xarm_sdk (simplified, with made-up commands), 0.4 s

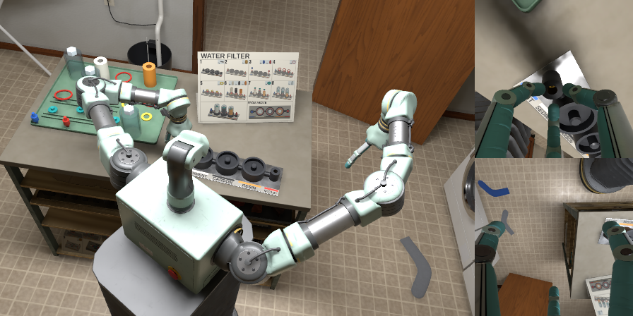R 599 -283 320, 0 0 -100, 0 100 0, 142, tips 0 -82 147, 71 41 147, -71 41 147. L 390 342 71, 4 -3 -100, 92 39 3, 30, tips 0 23 147, 20 -11 147, -20 -12 147. Base. Camera -383 -388 1321, 54 33 -78, 61 -79 9
right.set_servo_cartesian([599.4, -283.1, 320.1, -180.0, 0.1, 179.9])
right.set_gripper_position(850)
right.move_thumb(0.0, -81.8, 146.7)
right.move_index(70.7, 40.8, 146.7)
right.move_middle(-70.7, 40.8, 146.7)
left.set_servo_cartesian([389.8, 341.8, 71.3, 178.3, 2.4, 112.6])
left.set_gripper_position(178)
left.move_thumb(0.0, 22.8, 146.8)
left.move_index(20.0, -11.2, 146.7)
left.move_middle(-19.7, -11.6, 146.5)
base.move(0.0, 0.0, 0.0)

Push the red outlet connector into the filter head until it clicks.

right.set_servo_cartesian([599.3, -283.0, 320.2, -180.0, 0.1, 179.9])
left.set_servo_cartesian([389.1, 341.4, 90.5, 178.2, 2.4, 112.6])
left.move_thumb(0.0, 22.5, 146.8)
left.move_index(20.2, -11.2, 146.7)
left.move_middle(-19.2, -11.9, 146.5)
base.move(0.0, 0.1, 0.0)
